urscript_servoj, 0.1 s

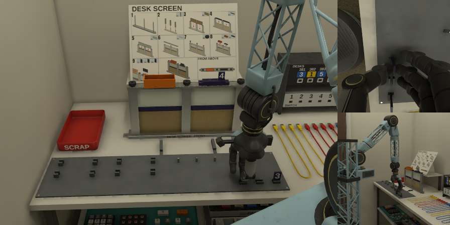R joints 21 40 6 136 67 -5 -59, 497 -130 46, 9 -4 -99, 89 -44 10, 1, tips 0 -13 176, 30 19 178, 0 11 179, -30 19 178. Torso joints 567. Base. Camera -116 449 761, 76 -39 -52, -46 -89 -1
servoj([0.3710, 0.6968, 0.0977, 2.3778, 1.1775, -0.0821, -1.0236])
rq_move(254)
set_thumb([0.000, -0.013, 0.176])
set_index([0.030, 0.019, 0.178])
set_middle([0.000, 0.011, 0.179])
set_ring([-0.030, 0.019, 0.178])
set_torso([0.567])
set_base([0.000, 0.000, 0.0000])

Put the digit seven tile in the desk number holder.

set_thumb([0.000, -0.008, 0.174])
set_index([0.030, 0.020, 0.178])
set_middle([0.000, 0.003, 0.175])
set_ring([-0.030, 0.018, 0.178])
